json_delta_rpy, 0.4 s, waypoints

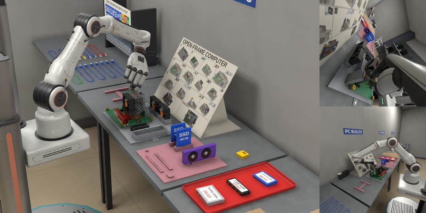R 514 77 903, -46 -2 -89, -30 -94 17, 0, tips 17 59 175, 24 79 177, 9 64 90, -14 61 80, -31 59 72. Base. Camera -630 -1909 1888, 50 76 -42, 84 -55 0

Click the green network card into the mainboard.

{"arm": {"position": {"x": 1.2, "y": 0.8, "z": -1.2}, "rotation": {"roll": -4.2, "pitch": 0.5, "yaw": -5.7}, "thumb": {"thumb_x": 16.6, "thumb_y": 40.1, "thumb_z": -20.1}, "index": {"index_x": 7.2, "index_y": -38.3, "index_z": -20.0}, "middle": {"middle_x": -0.1, "middle_y": -0.6, "middle_z": 0.4}, "ring": {"ring_x": 0.1, "ring_y": -0.3, "ring_z": -0.3}, "little": {"little_x": 0.8, "little_y": -0.2, "little_z": 0.6}}, "base": {"forward": -0.1, "left": -0.2, "turn_left": 0.0}}
